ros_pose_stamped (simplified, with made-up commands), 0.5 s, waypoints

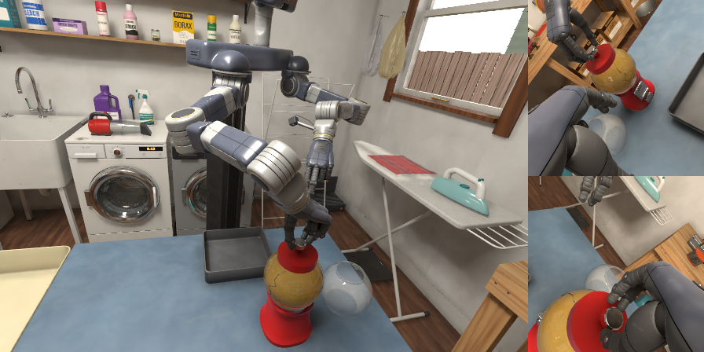R 528 -441 1091, 0 0 -100, 29 96 0, 30, tips 14 23 124, 23 70 125, 5 67 125, -10 43 56, -22 41 51. L 431 -206 1106, 0 0 -100, -38 93 0, 96, tips 15 12 123, 23 -106 124, 6 -106 125, -10 -40 67, -21 -39 59. Base. Camera 713 -891 1468, -50 75 -43, 81 58 9
right_pose: {position: {x: 0.5283, y: -0.4415, z: 1.0911}, orientation: {x: 0.149, y: 0.989, z: 0.001, w: 0.000}}
right_gripper: {position: 0.0301}
right_thumb: {thumb_x: 0.0136, thumb_y: 0.0233, thumb_z: 0.1239}
right_index: {index_x: 0.0231, index_y: 0.0696, index_z: 0.1252}
right_middle: {middle_x: 0.0050, middle_y: 0.0674, middle_z: 0.1247}
right_ring: {ring_x: -0.0098, ring_y: 0.0429, ring_z: 0.0559}
right_little: {little_x: -0.0217, little_y: 0.0413, little_z: 0.0514}
left_pose: {position: {x: 0.4309, y: -0.2058, z: 1.1055}, orientation: {x: 0.193, y: -0.981, z: 0.002, w: 0.000}}
left_gripper: {position: 0.0960}
left_thumb: {thumb_x: 0.0151, thumb_y: 0.0123, thumb_z: 0.1230}
left_index: {index_x: 0.0232, index_y: -0.1056, index_z: 0.1243}
left_middle: {middle_x: 0.0059, middle_y: -0.1062, middle_z: 0.1253}
left_ring: {ring_x: -0.0101, ring_y: -0.0403, ring_z: 0.0666}
left_little: {little_x: -0.0211, little_y: -0.0387, little_z: 0.0594}
base: {forward: 0.0000, left: 0.0000, turn_left: 0.000}

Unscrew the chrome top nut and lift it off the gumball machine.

right_pose: {position: {x: 0.5283, y: -0.4418, z: 1.0908}, orientation: {x: 0.566, y: 0.824, z: -0.001, w: 0.002}}
right_gripper: {position: 0.0351}
right_thumb: {thumb_x: 0.0149, thumb_y: 0.0217, thumb_z: 0.1238}
right_index: {index_x: 0.0232, index_y: 0.0711, index_z: 0.1250}
right_middle: {middle_x: 0.0061, middle_y: 0.0726, middle_z: 0.1252}
right_ring: {ring_x: -0.0097, ring_y: 0.0388, ring_z: 0.0628}
right_little: {little_x: -0.0208, little_y: 0.0391, little_z: 0.0583}
left_pose: {position: {x: 0.4308, y: -0.2063, z: 1.1055}, orientation: {x: 0.193, y: -0.981, z: 0.002, w: 0.000}}
left_thumb: {thumb_x: 0.0150, thumb_y: 0.0120, thumb_z: 0.1231}
left_index: {index_x: 0.0226, index_y: -0.1057, index_z: 0.1242}
left_middle: {middle_x: 0.0055, middle_y: -0.1062, middle_z: 0.1253}
left_ring: {ring_x: -0.0102, ring_y: -0.0404, ring_z: 0.0661}
left_little: {little_x: -0.0207, little_y: -0.0387, little_z: 0.0594}
base: {forward: 0.0001, left: -0.0002, turn_left: 0.000}
